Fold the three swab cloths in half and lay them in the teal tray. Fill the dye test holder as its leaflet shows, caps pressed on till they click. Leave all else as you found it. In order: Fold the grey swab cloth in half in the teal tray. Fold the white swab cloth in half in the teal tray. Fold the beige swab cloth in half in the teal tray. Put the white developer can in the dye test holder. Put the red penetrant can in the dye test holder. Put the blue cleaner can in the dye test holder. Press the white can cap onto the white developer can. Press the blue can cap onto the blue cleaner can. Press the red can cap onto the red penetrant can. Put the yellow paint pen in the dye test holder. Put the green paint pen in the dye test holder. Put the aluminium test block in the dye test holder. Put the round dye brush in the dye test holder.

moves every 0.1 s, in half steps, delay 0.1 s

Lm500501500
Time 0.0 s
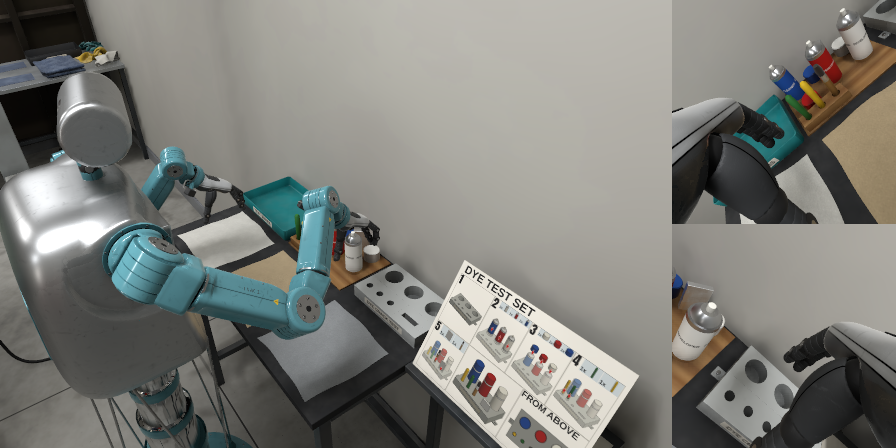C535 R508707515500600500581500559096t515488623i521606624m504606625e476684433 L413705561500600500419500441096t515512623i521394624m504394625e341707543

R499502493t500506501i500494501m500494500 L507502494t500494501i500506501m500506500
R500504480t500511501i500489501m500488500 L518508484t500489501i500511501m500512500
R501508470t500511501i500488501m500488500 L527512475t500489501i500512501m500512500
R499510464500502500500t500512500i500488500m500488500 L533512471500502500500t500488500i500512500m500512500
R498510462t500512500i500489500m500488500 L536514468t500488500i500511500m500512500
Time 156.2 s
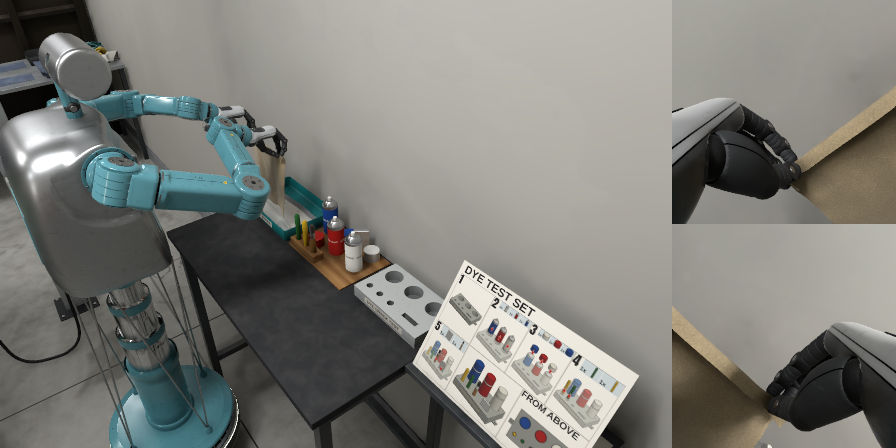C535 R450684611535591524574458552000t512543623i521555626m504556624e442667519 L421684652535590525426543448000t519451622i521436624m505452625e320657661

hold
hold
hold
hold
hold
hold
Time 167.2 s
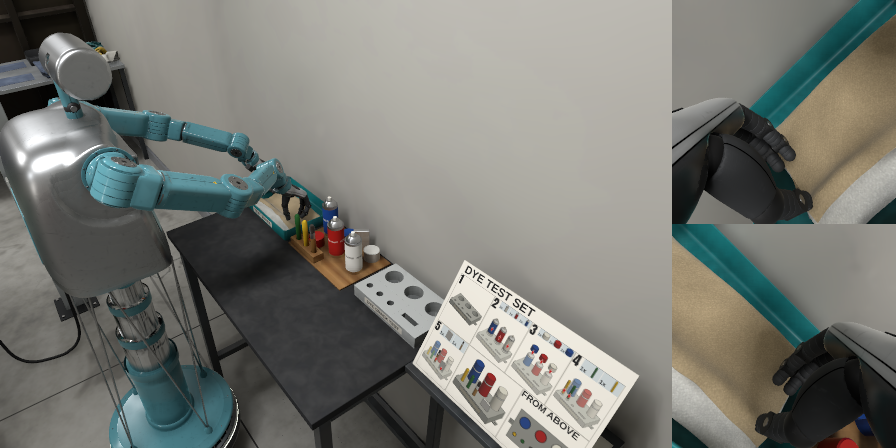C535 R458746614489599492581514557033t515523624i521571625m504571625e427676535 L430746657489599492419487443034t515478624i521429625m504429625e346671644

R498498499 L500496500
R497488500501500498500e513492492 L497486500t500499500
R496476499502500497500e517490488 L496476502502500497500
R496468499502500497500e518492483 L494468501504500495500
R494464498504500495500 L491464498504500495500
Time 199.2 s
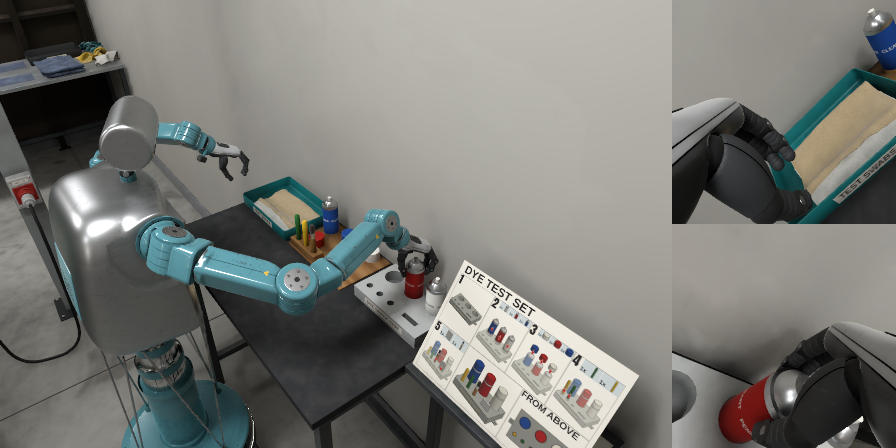C535 R549731517500600499596500528044t515516625i521575625m504576625e474692459 L411712630512599507415514449033t515477624i521429625m504429625e321681649

R500514500t501527493i499483496
R500508500
hold
hold
hold
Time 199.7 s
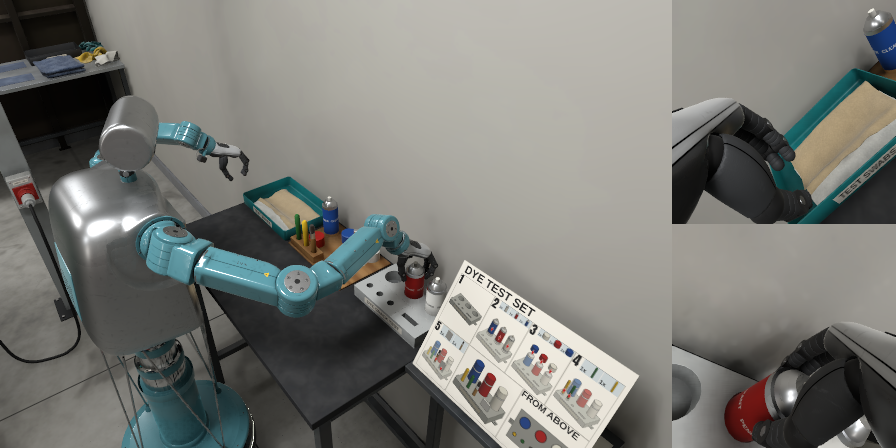C535 R549734517500600499596500528044t515516624i521575625m504576625e474693459 L411712630512599507415514449033t515477624i521429625m504429625e321681649

Rt501514498i500492499m500494499
Rt500500501i500499500m500499500
Rt500499500i500501500m500501500
R500500500t500499500i500502500m500502500
Rt500499499i500503500m500503500
Rt500498500i500503500m500503500
Rt500492500i500508500m500508500
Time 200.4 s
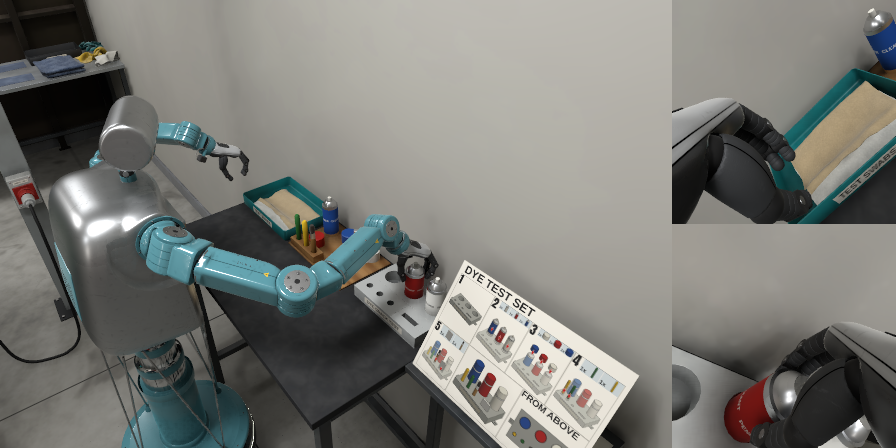C535 R549734517500600500596500528050t515513624i522578625m504579626e474693459 L411712630512599507415514449033t515477624i521429625m504429625e321681649

Ri500509500m500508500
hold
hold
hold
hold
hold
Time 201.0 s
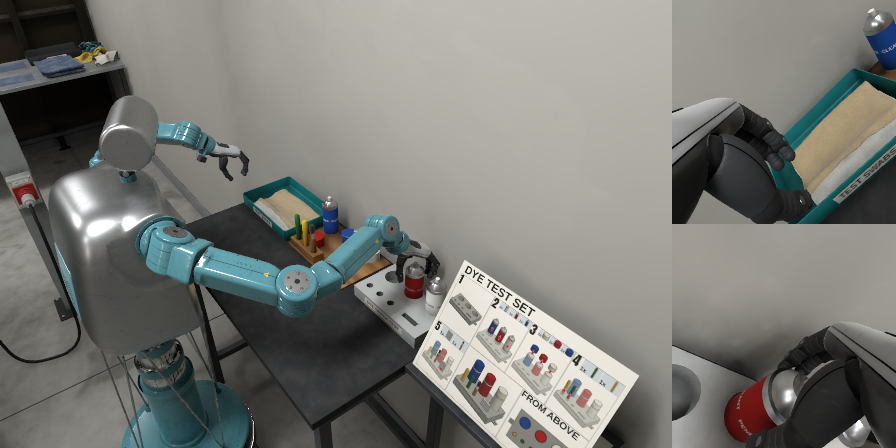C535 R549734517500600499596500528067t515506625i522588625m504587625e474693459 L411712630512599507415514449033t515477624i521429625m504429625e321681649

Rt501500500
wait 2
R500482500
R500464500
R498452500
R498450502
R494448507
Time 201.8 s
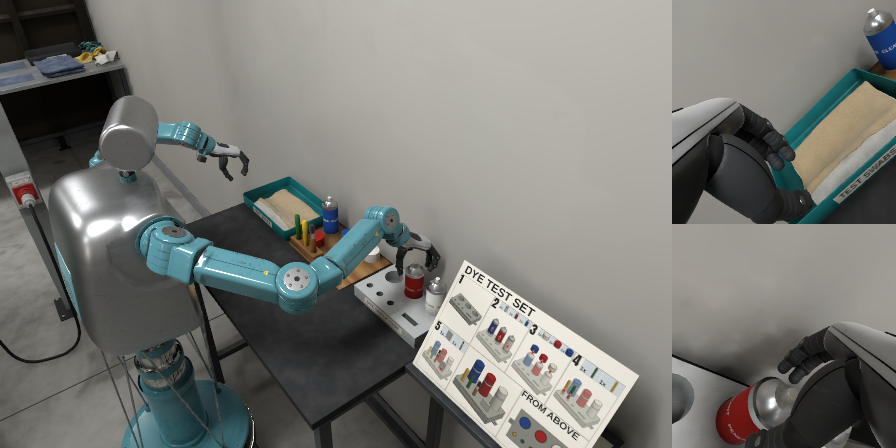C535 R549725517500600500596500528067t515506625i522588625m504587625e474690460 L411712630512599507415514449033t515477624i521429625m504429625e321681649

R489450514
R478454524500502500500
R470460534500506500500
R461470545500506500500e506488518
R457480554500506500500e507490524
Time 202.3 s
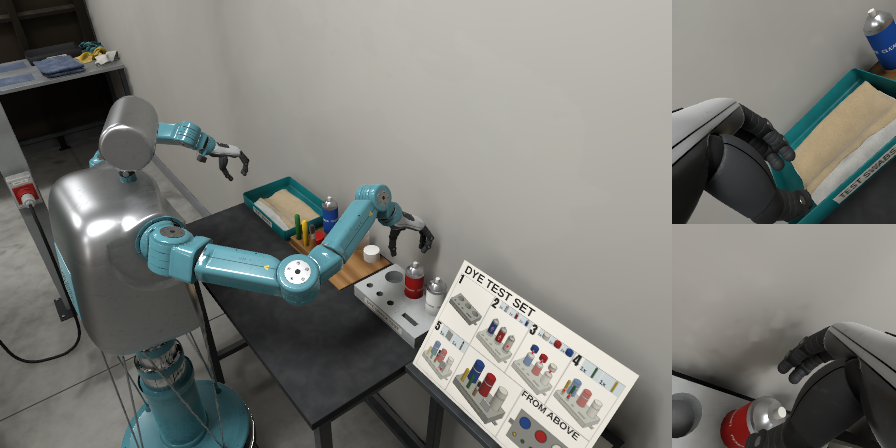C535 R542714525501600500597500525067t515506625i522588625m504587625e476686463 L411712630512599507415514449033t515477624i521429625m504429625e321681649

R455490562
R454496568500504500500
R454500569500506502500
R453502571500506502500
R453500573500504500500
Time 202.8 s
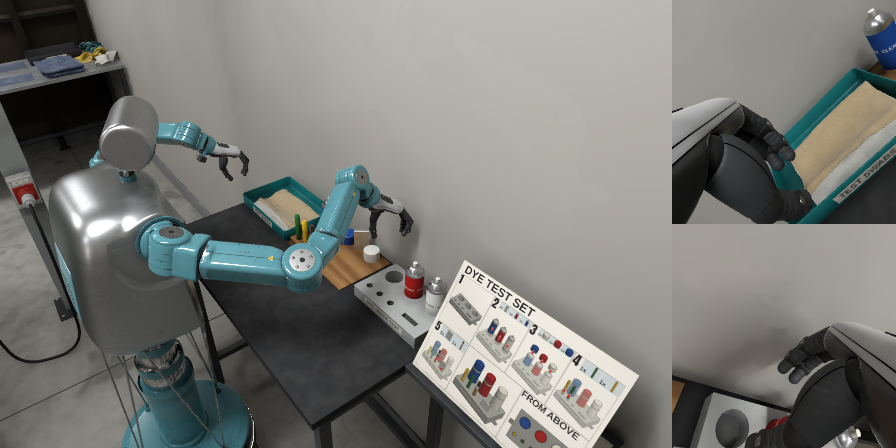C535 R530712543500600500598500520067t515506625i522588625m504587625e477687474 L411712630512599507415514449033t515477624i521429625m504429625e321681649

R453500573500504500500
R451500573500506500500
R450502575500506500500e494494562
R450500575500506500500
R450500575
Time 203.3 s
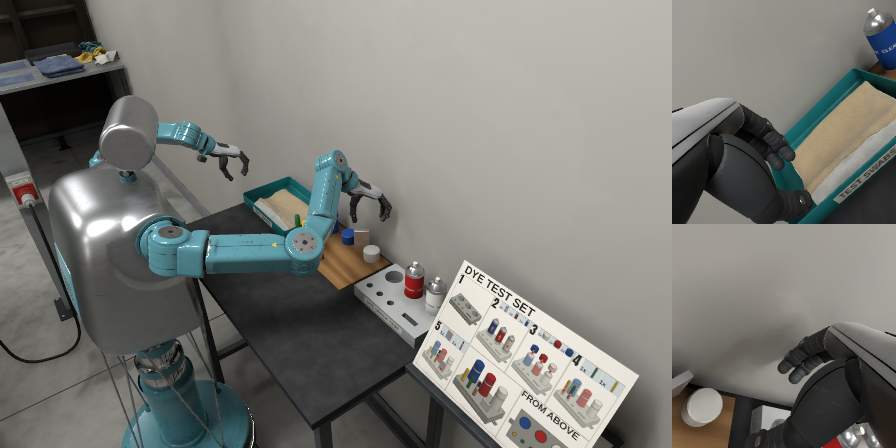C535 R517712563500600500599500515067t515506625i522588625m504587625e476686491 L411712630512599507415514449033t515477624i521429625m504429625e321681649

R450502575500504500500
R451502573500506500500
R453500573500506500500
R453500571500506500500
R454500569
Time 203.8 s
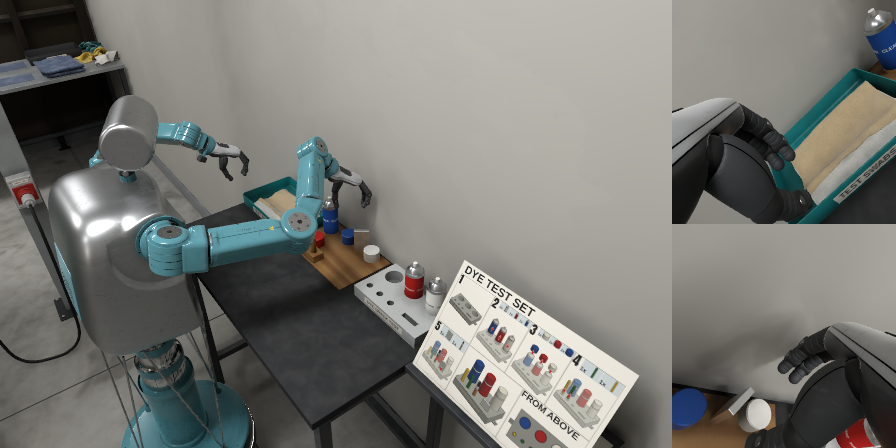C535 R504713582500600499599500510067t515506625i522588625m504587625e470685510 L411712630512599507415514449033t515477624i521429625m504429625e321681649

R454502568500504500500e467484564
R457508564500504500500
R460514561500504498500
R465526554
R471534547502502500500
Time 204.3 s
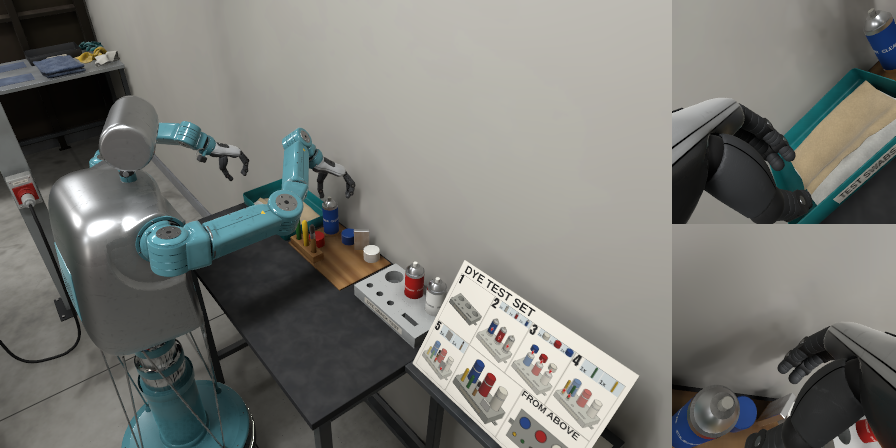C535 R493716599500600499600500507067t515506625i522588625m504587625e460683526 L411712630512599507415514449033t515477624i521429625m504429625e321681649

R480542532e475506527
R487548522e487504513
R494550509e497510503
R498552502e502512498
R500548500e503506497
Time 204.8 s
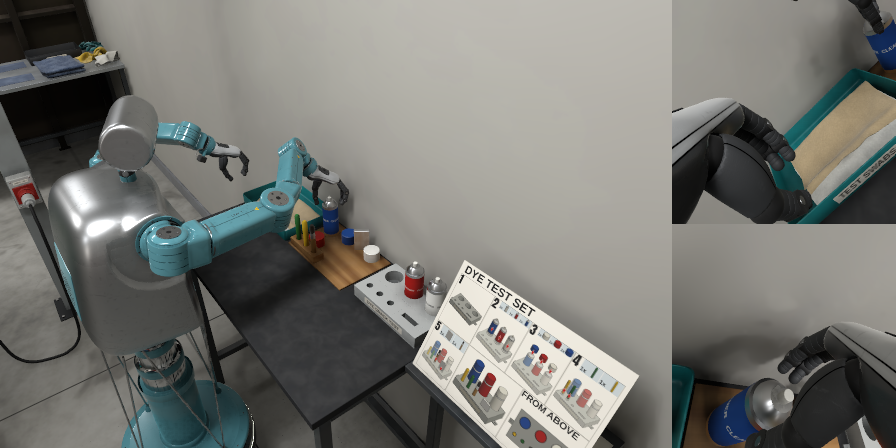C535 R489729604500600500600500506067t515506625i522588625m504587625e456686530 L411712630512599507415514449033t515477624i521429625m504429625e321681649

R500540500e502504498
R500524498e502504500
hold
hold
hold
Rt500505500i500495500m500495500
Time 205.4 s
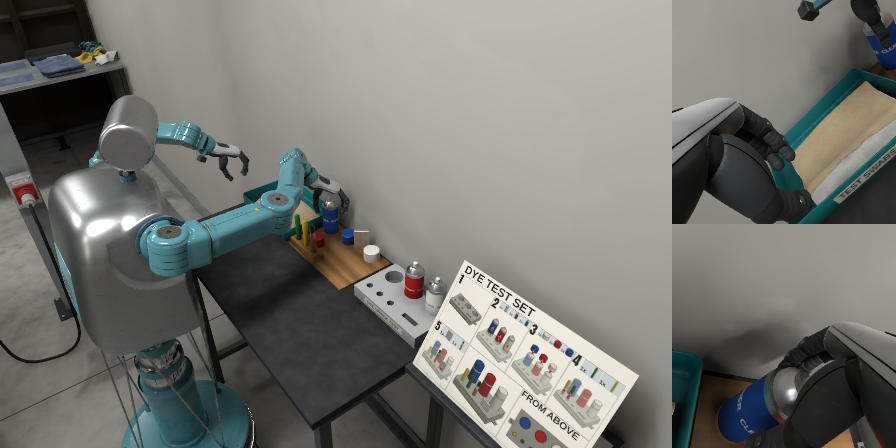C535 R489734604500600500600500506067t515506625i522588625m504587625e457686529 L411712630512599507415514449033t515477624i521429625m504429625e321681649

hold
Rm500495500
Rt500504500i500495500m500495500
Rt500504500i500495500m500495500
Rt500504500i500495500m500495500
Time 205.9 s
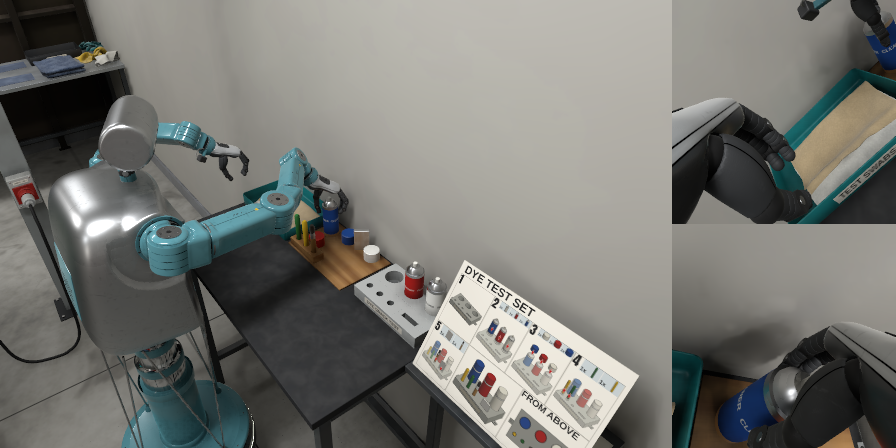C535 R489734604500600500600500506053t516512625i521580625m504579626e457686529 L411712630512599507415514449033t515477624i521429625m504429625e321681649

Rt499504500i500495500m500494500
Rt499504500i500495500m500494500
Rt500499500i500499500m500499500
Rt501510499i499495499m501498499
Rt502520497i499489498m501495498
Rt502528494i499484496m501491497
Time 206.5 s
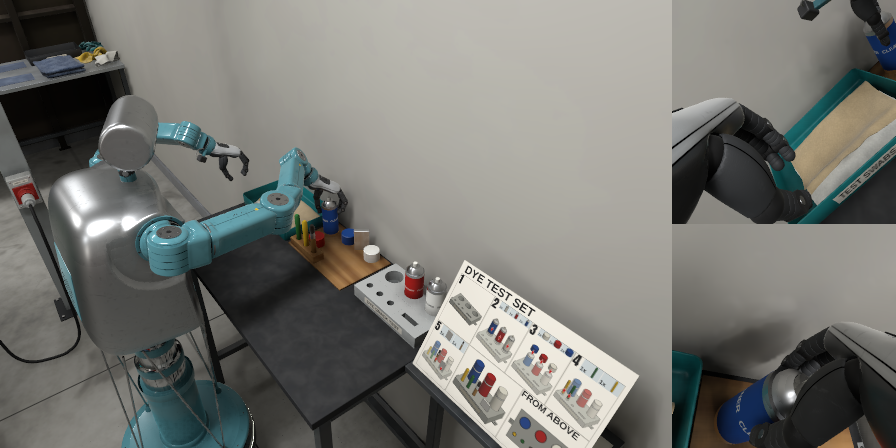C535 R489734604500600500600500506046t515515625i521576625m504576626e457686529 L411712630512599507415514449033t515477624i521429625m504429625e321681649

Rt502526494
Rt502527494i499482496m500489497
hold
hold
hold
R500486500
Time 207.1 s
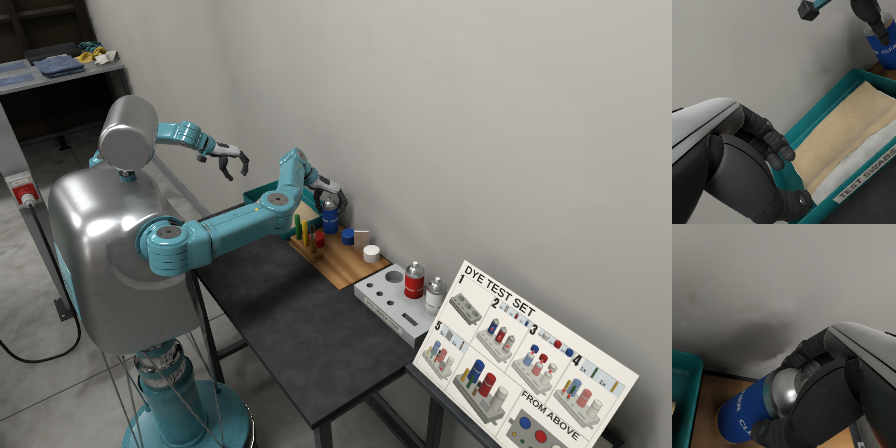C535 R489734604500600500600500506044t516516624i521575625m504575625e457686529 L411712630512599507415514449033t515477624i521429625m504429625e321681649

R500470500
R500460500
R500458500
R501458494
R501462486
